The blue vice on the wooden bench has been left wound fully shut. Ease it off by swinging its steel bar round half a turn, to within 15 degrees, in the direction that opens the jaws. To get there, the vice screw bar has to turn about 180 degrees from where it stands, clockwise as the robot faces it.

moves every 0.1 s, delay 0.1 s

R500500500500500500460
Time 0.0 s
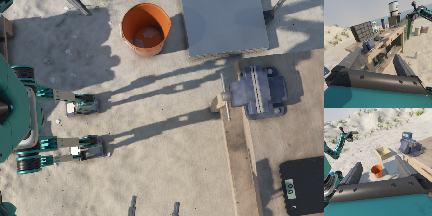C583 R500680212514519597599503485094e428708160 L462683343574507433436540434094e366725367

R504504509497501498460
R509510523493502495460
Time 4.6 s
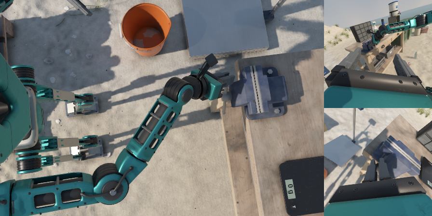C583 R556714295576558529561453436012e470687219 L462683343574507433436540434094e366725367

R502496487515513505500
R502497487515513505500
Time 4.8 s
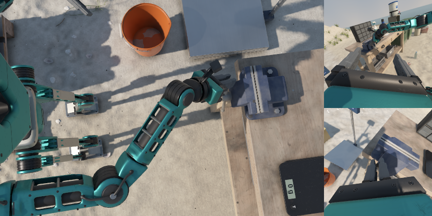C583 R556712292575559530557463427012e470688217 L462683343574507433436540434094e366725367

R502498488514512506500
R502499488514512506500
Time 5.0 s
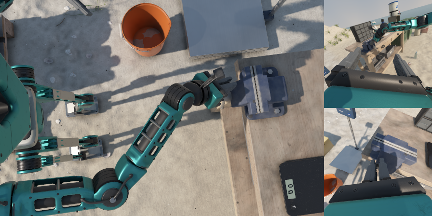C583 R556711290576558530551474418012e469689216 L462683343574507433436540434094e366725367

R502500488514512506500
R502501488514512506500
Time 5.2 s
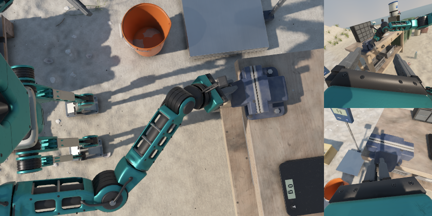C583 R557711288576558530545486412012e469691215 L462683343574507433436540434094e366725367

R502502489514512506500
R502502489514512506500
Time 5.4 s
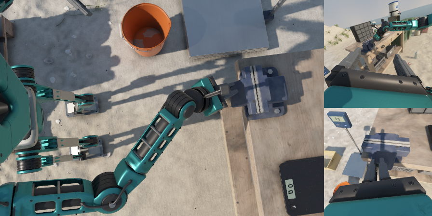C583 R557710285576558529538498407012e468692214 L462683343574507433436540434094e366725367

R502503489514512506500
R502504490515512506500e499501492
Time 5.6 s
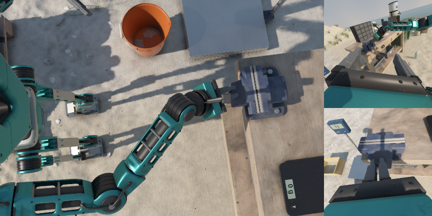C583 R557710283576558529530509405012e468694213 L462683343574507433436540434094e366725367

R502504490514512506500e500499492
R501505490514512506500
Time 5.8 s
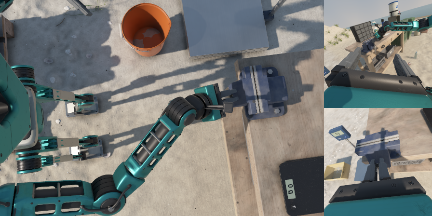C583 R557711281576558529521521404012e468694210 L462682343574507433436540434094e366725367

R501505491514512506500
R501506491514512507500
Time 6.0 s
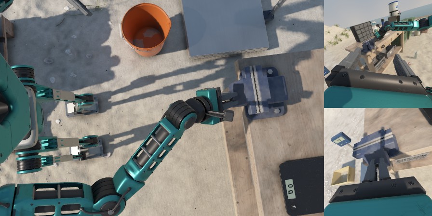C583 R558711279576558529511532406012e467696210 L462683343574507433436540434094e366725367

R501506491514512507500
R501507492514512506500
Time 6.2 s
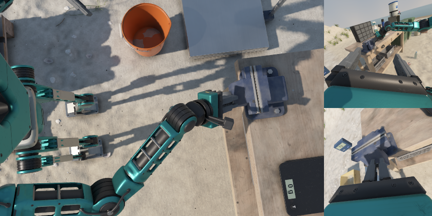C583 R558712277576558529501543410012e466697209 L462683343574507433436540434094e366725367

R501507492514511505500
R501508493515511506500e498503494
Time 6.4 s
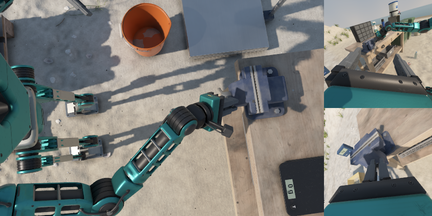C583 R558713275576558528492552415012e465700209 L462683343574507433436540434094e366725367

R501509493515511506500e499501494
R501509493514512506500
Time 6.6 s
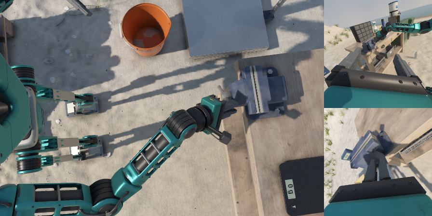C583 R558714273576558529483561423012e464700207 L462683342574507433436540434094e366725367

R501510494514512507500
R501510494514511507500
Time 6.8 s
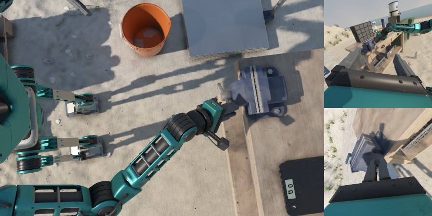C583 R559716271576558528474568432012e463702207 L462683343574507433436540434094e366725366

R501511494514511506500
R501512495515511506500
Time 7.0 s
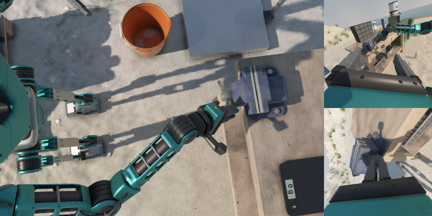C583 R559718270576558529465574442012e462704208 L462683343574507433436540434094e366725366

R501513495514511506500
R501514496514511506500e497504498
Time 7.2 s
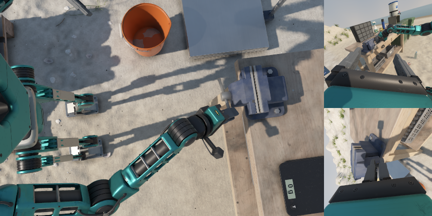C583 R559720268576558529458578455012e461706208 L462683343574507433436540434094e366725366

R500515497514511506500e498504497
R500515498514511506500
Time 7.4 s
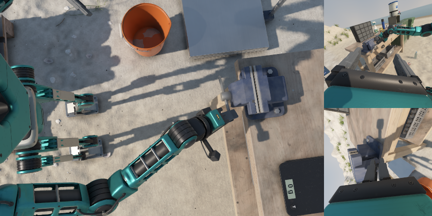C583 R559723267576558529451581467012e460707207 L462683343574507433436540434094e366725367

R500516499514511506500
R500514500513510505500
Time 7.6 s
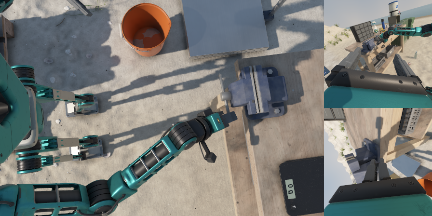C583 R559726266576558529445581481012e459709208 L462683343574507433436540434094e366725367

R500510501508506504500
hold
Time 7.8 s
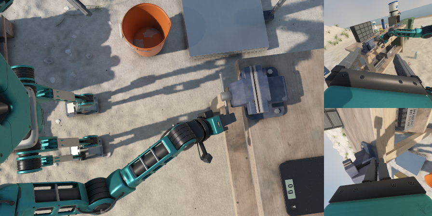C583 R559729266576558529442581492012e458710209 L462683342574507433436540434094e366725367

hold
hold
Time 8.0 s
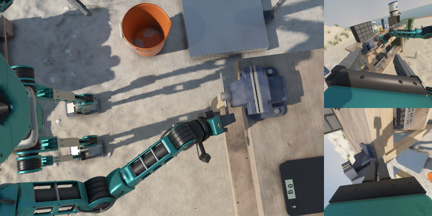C583 R559729266576558529441581493012e458710209 L462683342574507433436540434094e366725367

R499500501500500501540
R498500501500500501540
R498499501499500500540
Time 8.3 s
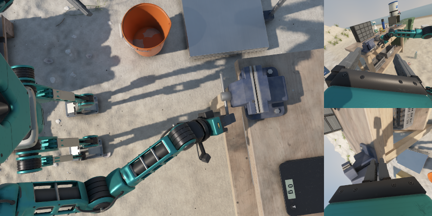C583 R559729266576558529441580494017e458711209 L462683343574507433436540434094e366725367

R497496499499500500540
R490491496500500500540
